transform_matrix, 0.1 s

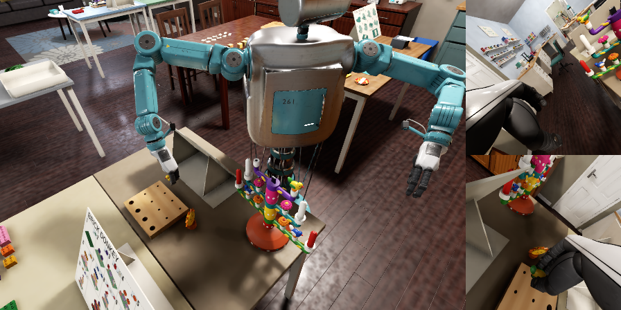R 271 -504 919, -15 -9 -98, 86 48 -17, 14, tips 15 31 125, 21 58 126, 4 62 125. L 499 249 1031, 22 -16 -96, -79 55 -27, 59, tips 15 -10 124, 22 -84 125, 4 -84 125. Base. Camera 959 -301 1628, -74 4 -67, 8 100 -3
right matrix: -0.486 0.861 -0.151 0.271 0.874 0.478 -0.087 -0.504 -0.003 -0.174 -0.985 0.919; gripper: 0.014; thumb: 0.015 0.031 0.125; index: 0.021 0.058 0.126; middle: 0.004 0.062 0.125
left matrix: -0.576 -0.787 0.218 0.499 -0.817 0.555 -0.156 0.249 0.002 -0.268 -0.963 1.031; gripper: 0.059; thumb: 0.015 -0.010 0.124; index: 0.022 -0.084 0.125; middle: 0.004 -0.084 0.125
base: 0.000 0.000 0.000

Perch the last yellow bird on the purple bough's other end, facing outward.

right matrix: -0.358 0.919 -0.167 0.279 0.934 0.353 -0.059 -0.480 0.005 -0.177 -0.984 0.972; gripper: 0.000; thumb: 0.016 0.038 0.123; index: 0.021 0.054 0.125; middle: 0.004 0.061 0.125
left matrix: -0.577 -0.787 0.218 0.499 -0.817 0.555 -0.157 0.249 0.002 -0.268 -0.963 1.032; index: 0.022 -0.083 0.125
